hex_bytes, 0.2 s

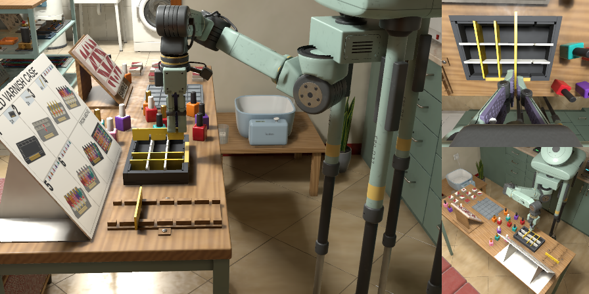R -102 466 1201, 0 100 0, -5 0 100, 3. Base. Camera 562, 0 40 92, 100 -1 0

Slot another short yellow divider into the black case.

80280483B800800800FFF800800800
